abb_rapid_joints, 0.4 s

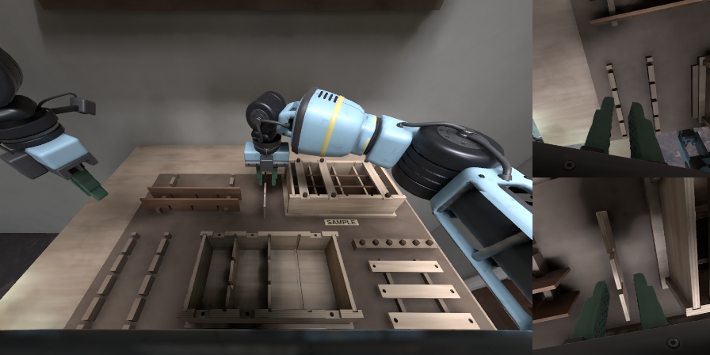R joints 111 8 -88 74 -90 92 -113, 534 -1 992, -1 -1 -100, -2 -100 1, 28. L joints 118 69 -75 119 103 -108 28, 396 339 1105, 0 0 -100, -41 -91 0, 18. Torso joints 452. Base. Head 0 45. Camera 168 1 1369, 71 0 -71, 0 -100 0
T_ROB_R: MoveAbsJ [111.2,8.0,-88.3,74.0,-90.2,92.2,-113.1], vmax, fine, tool0;
T_ROB_R: g_MoveTo 28.1;
T_ROB_L: MoveAbsJ [117.7,68.5,-74.6,118.7,103.0,-107.6,28.4], vmax, fine, tool0;
T_ROB_L: g_MoveTo 17.9;
Set_torso [452.0];
Set_base [0.0,0.0,0.0];
Set_head [0.1,44.9];

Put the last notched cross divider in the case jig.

T_ROB_R: MoveAbsJ [111.1,6.8,-88.3,72.4,-90.5,91.8,-113.5], vmax, fine, tool0;
T_ROB_L: MoveAbsJ [117.8,68.7,-74.4,117.8,102.6,-108.1,26.6], vmax, fine, tool0;
Set_base [0.1,0.0,0.0];
Set_head [0.2,44.8];
